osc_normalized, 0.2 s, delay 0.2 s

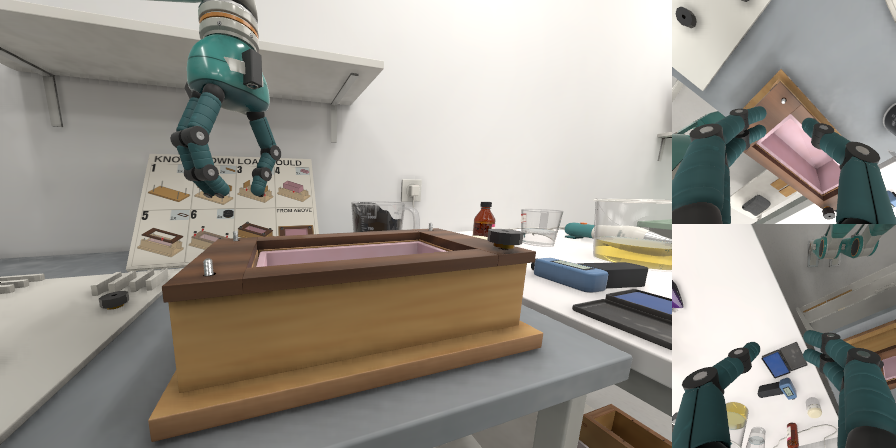R 317 -369 257, 0 -1 -100, 1 100 -1, 48, tips 0 -36 146, 12 29 147, -12 29 147. L 454 160 180, -1 1 -100, 90 -43 -1, 39, tips 0 29 146, 12 -27 147, -12 -28 147. Base. Head 7 9. Camera 196 11 172, 98 11 -15, 12 -99 0

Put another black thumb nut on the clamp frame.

[0.000, 0.000, 0.000, 0.000, 0.000, 0.000, 0.36, 0.000, 0.010, 0.003, 0.000, 0.013, 0.003, 0.000, 0.013, 0.003, 0.004, 0.302, -0.113, -0.003, -0.014, -0.232, 0.38, 0.000, 0.000, 0.000, 0.000, 0.000, 0.000, 0.000, 0.000, 0.000, 0.000, 0.000, 0.000, 0.000, 0.000]
